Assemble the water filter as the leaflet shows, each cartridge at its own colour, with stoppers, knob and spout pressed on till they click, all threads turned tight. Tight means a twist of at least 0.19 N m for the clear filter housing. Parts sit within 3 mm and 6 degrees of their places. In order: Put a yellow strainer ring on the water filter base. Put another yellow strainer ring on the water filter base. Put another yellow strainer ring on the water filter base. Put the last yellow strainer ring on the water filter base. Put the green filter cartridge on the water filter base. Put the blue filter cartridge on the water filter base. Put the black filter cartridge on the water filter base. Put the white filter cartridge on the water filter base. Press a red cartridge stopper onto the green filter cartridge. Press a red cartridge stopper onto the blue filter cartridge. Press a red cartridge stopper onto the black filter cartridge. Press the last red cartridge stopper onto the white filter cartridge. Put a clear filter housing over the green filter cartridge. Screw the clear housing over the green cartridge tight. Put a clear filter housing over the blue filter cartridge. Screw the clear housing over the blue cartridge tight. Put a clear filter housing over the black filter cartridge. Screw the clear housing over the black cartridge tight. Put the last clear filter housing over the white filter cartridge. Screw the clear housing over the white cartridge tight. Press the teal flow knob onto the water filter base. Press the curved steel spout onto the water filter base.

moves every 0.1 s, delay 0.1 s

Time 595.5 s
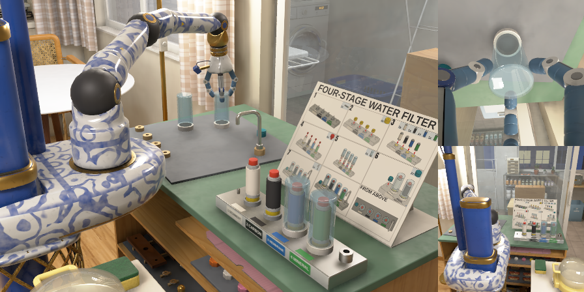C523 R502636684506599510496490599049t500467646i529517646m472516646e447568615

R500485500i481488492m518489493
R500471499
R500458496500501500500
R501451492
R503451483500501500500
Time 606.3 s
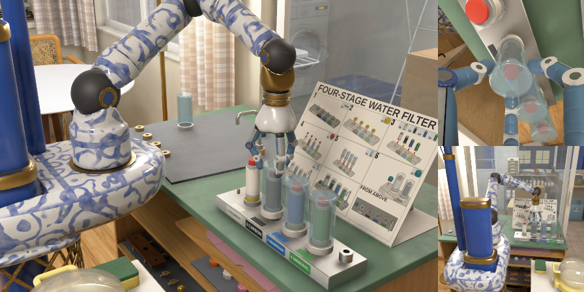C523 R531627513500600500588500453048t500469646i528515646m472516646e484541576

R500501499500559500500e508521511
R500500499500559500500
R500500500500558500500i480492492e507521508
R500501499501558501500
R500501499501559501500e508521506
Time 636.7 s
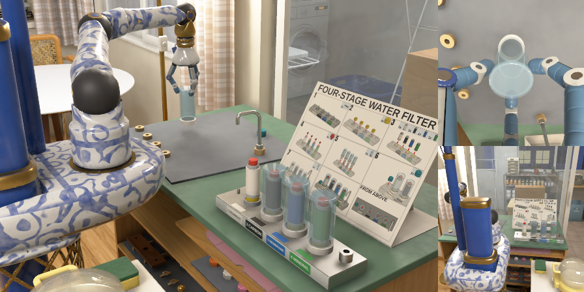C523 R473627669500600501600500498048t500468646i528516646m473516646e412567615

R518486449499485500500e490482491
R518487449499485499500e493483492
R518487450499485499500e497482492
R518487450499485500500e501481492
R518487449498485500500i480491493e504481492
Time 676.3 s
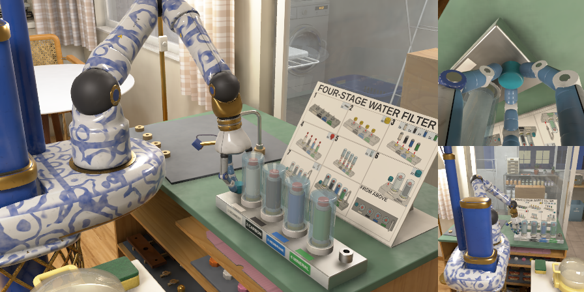C523 R512653543514599490562500579026t500479646i519510646m482511646e460544599

R501508500500500498500t500533479i462479467m536477469
R500507500i462478467m536477469
R500510499i463479469
R501513499
R501513499m537479469
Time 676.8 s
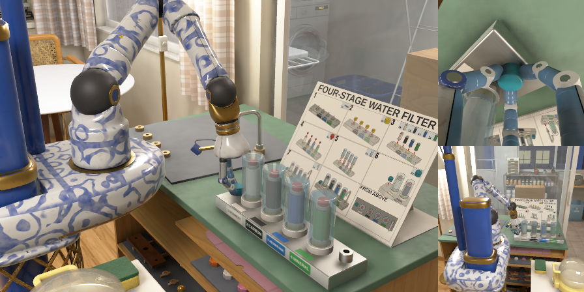C523 R512655543517598490562498579023t500481645i517510644m482510645e461545599

R501500500
hold
hold
hold
hold
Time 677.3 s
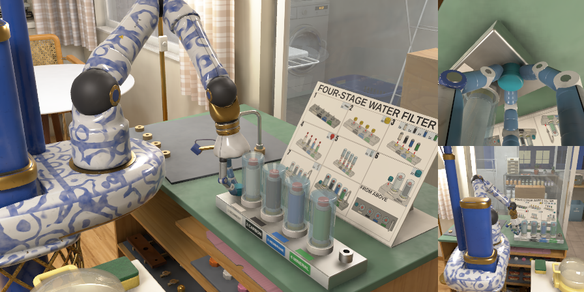C523 R512655543516598490562498579024t500481645i516510644m482510645e461544599

R502501500
R503500500
R502498500
R502496500
R502495500
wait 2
R502498499t500525486i470484480m530484479
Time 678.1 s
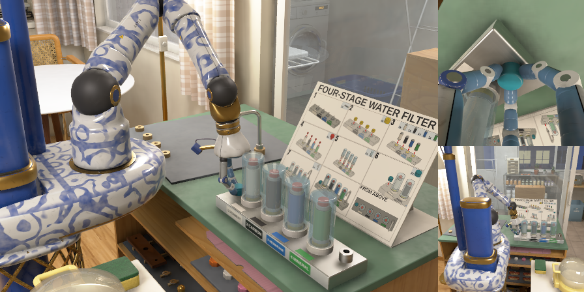C523 R512655543516598490562498579024t500480645i517509644m482510645e460544599

R502500499t500509496i489494495m511494495
R502500500t500499500i500500501m499500500
Rt500499500i501500500m499500500
Rt500499500i501501500m499501500
Rt500499500i501501500m499501500
R501498499t500495500i504503500m495504500
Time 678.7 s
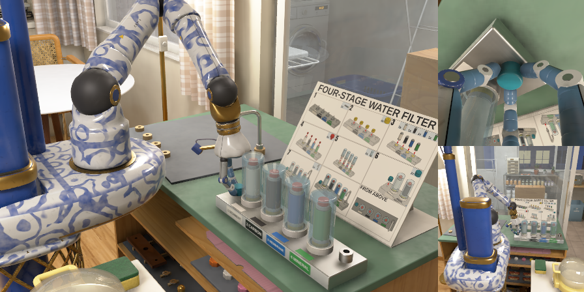C523 R512655543516598490562498579029t500477646i519511645m480510646e461544599

R501494500t500492500i507505501m494504500
R501484505502505501500i508505501m494504500e490494500
R502475511504510501500i504503501e484491501
R505471521505514502500t500499500m498501501e479492503
R508472531506516502500i500500501m499501501e479496505
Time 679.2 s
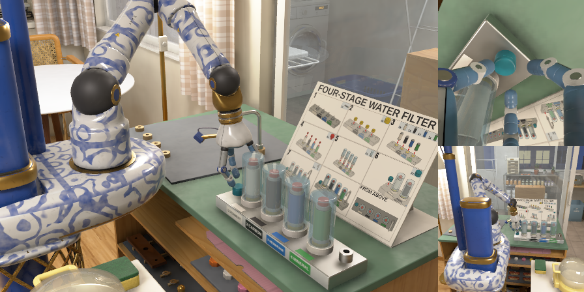C523 R513647546515599492569496572046t500469646i527516646m474515646e457542599

R510477538506518502500e481502508
R510481541506518503500e485505508
R511483542507518503500e489507507
R511485543507518503500
R511486543506518503500
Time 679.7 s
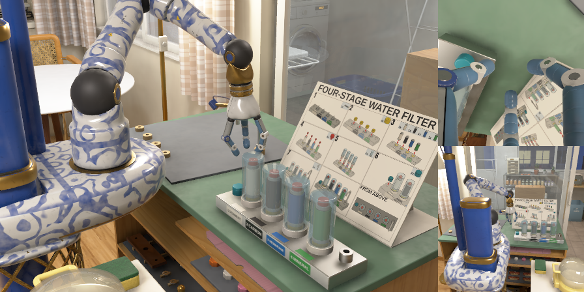C523 R519636567509600499589492546046t500469646i527516647m473516647e447543603

R511486544506518503500
R512486544506518504500e500507505
R511486543506518504500e503508505
R511486543506518504500e504507504
R511486543506518504500e506506502
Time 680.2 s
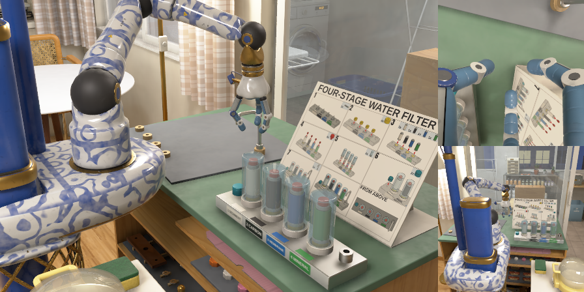C523 R525629590504600506599495513046t500469646i527516647m473516647e446546606

R511486544505517505500e509506501
R511486543505517505500e510506501
R511487541505517505500e512506500
R510488538505516505500e512506499
R509490532504513504500
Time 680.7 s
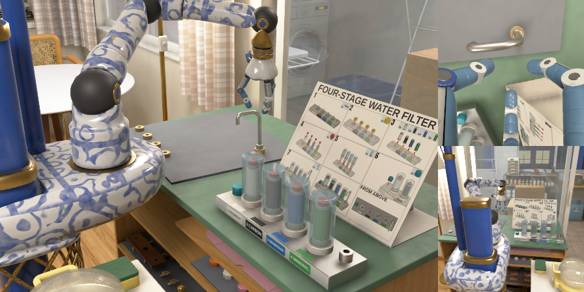C523 R530621612498599513598504481046t500469646i527516647m473516647e450550607

R507492524503510503500
R504495514
R501498505502502500500
hold
hold
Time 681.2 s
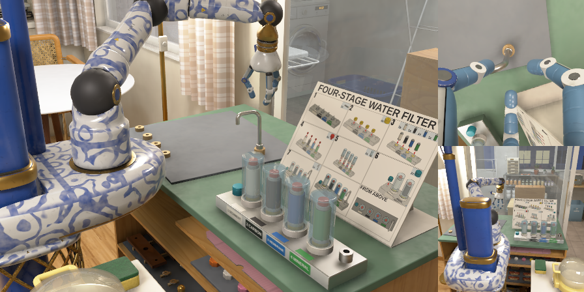C523 R533619621497599517595508470046t500469646i527516647m473516647e454552606

R497512499t500502500i497498500m503498500
R494524498500500501500t500504500i496497500m505497500
R495530498i495497500e497512507
R498530499t500504501i495497500m505497500e499514507
R499526500t500504501e500513506
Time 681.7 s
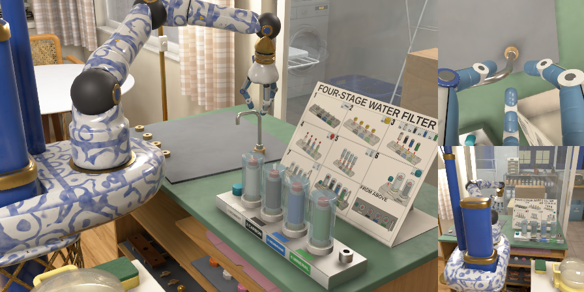C523 R531628620496598517595509470038t500472646i523513647m477513647e453554608

R500519500t500501500i499499500m501499500
R500510500t500507497i491495496m509495496
R500503500t500502500i499500500m501500500
Ri501501500m499501500
hold
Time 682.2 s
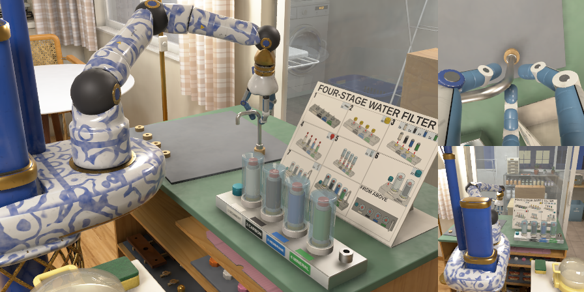C523 R531635620496598517595509470025t500478646i517510645m483510645e454558610

Rt500502500i499499501m501499501
R499500499t500506500i497498501m503498501
R499501499i496498500
R499501500t500505500i495497500m505497500
Rt500505500i495497500m505497500
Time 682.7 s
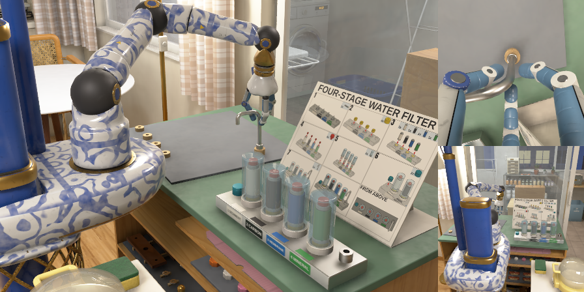C523 R531636620496598517595509470022t500482647i517510647m483510647e453558610

Rt500505500i495497500m505497500
Rt500505500i495497500m505497500
Rt500505500i495497500m506497500
Rt500501500i495497500m502499499
Rt500507496i491495494m510494494
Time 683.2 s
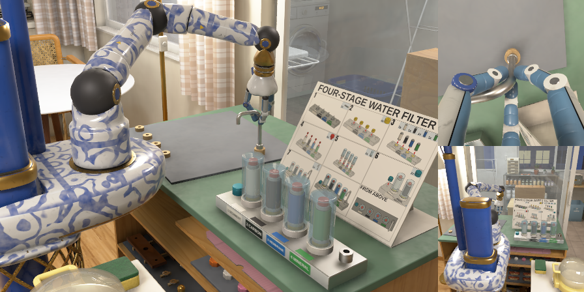C523 R531636620496598517595509470010t500488647i511506647m489507648e453558610

Rt500520487i475486480m525485480
Rt500530478i466480466m536479466
R500497500t500524485i471484476m530482475
R500485500
R500473496
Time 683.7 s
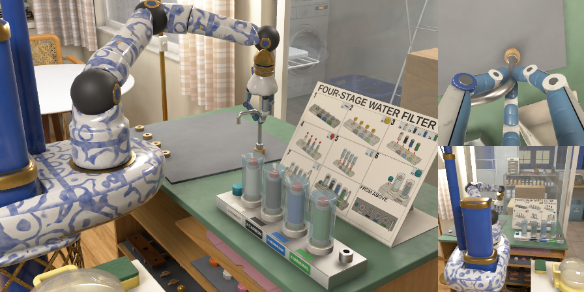C523 R531635620496599517595509470005t500490646i509505646m490506646e453558610

R504469482e501484492
R508472466500499500500t500526482i469482472m533480471e507485490
R511477454500499500500t500529479i466481467m536479466e512485488
R512482448t500531476i463479462m538477461e516486486
R513485446500499500500e519488485
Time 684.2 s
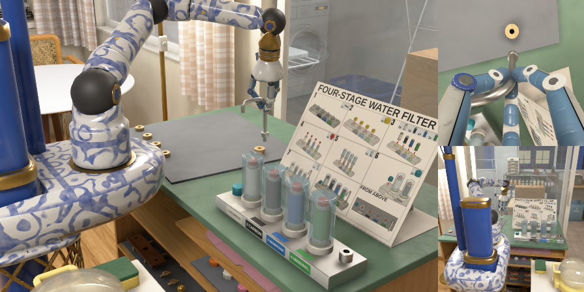C523 R534621605497598517595508470005t500490646i509505646m490506646e455550605

R513487446t500531477i463480463e521489484
R513487446e523490483
R513488446e524492482
R513487447499499500500e525493480
R513487446e525493478
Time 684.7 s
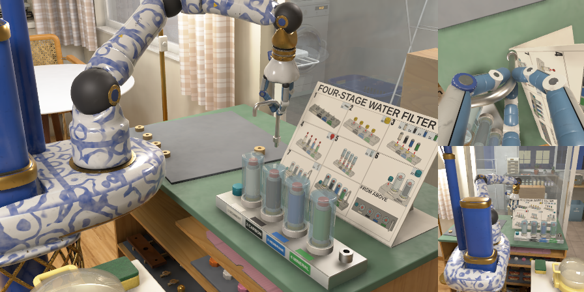C523 R540614576496598518595509471005t500490645i509505646m490506646e466544596

R513487446500499500500e526495476
R512487446500499500500
R512487447
R513487447499499500500e526498470
R513487446e526501469
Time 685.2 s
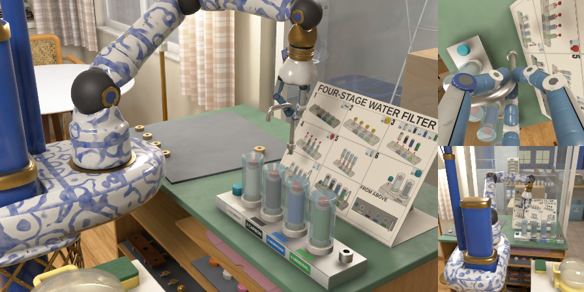C523 R546607547496598518596509473005t500490645i509505646m490506646e479541582

R513488446e525501466
R513487447500499499500e524501463
R513487446e523503461
R512487446e522504459
R512487446e520506455
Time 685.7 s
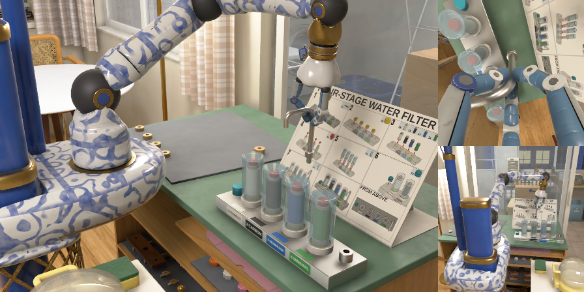C523 R553600518496598517596509475005t500490645i509505646m490506646e493542563

R513488446500499500500e518509451
R513488447e515509447
R513489446500499499500e509506441
R513491446
R513501447
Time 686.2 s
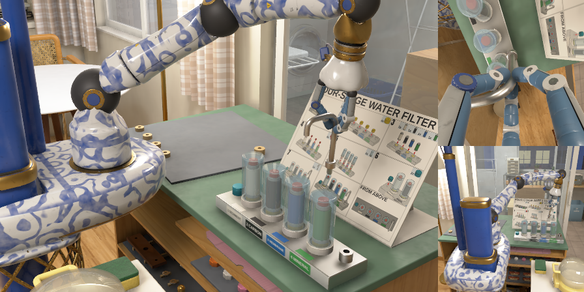C523 R559594490495598517597509476005t500490645i509505646m490506646e501546534

R512514451500499499500
R509532463
R506544476
R505548489
R503544496499500499500
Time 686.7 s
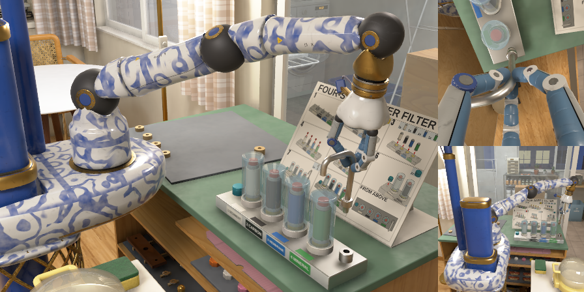C523 R563608470495598518597509477005t500490645i509505646m490506646e503559508

R501536500e509510517
R500527501
R500515500
hold
hold
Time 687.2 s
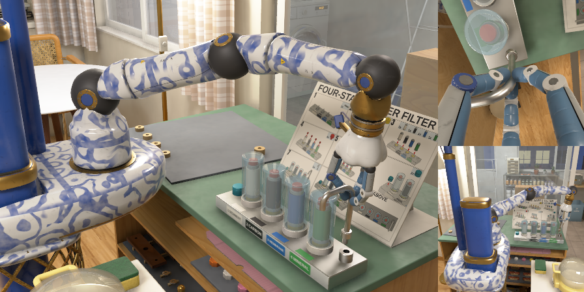C523 R563623469495598517597508477005t500490645i509505646m490506646e506564513

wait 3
R500499501
hold
Rt499530478
hold
hold
R500502499495499500500
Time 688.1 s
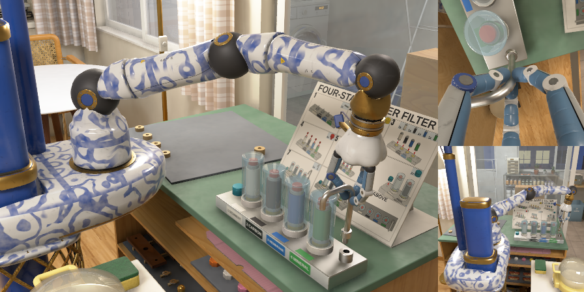C523 R563622469496598517597508477005t500490645i509505646m490506646e506564514

R500504499491499499500
R500503500
R499500500497500500500
hold
hold
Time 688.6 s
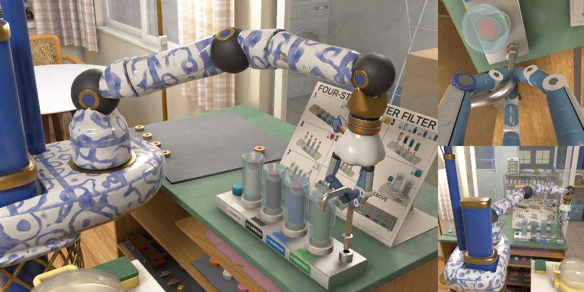C523 R563624469496600509597506478005t500490645i508505646m490506646e507562520

hold
hold
R501501499
R501503499
R500504499
R499504500
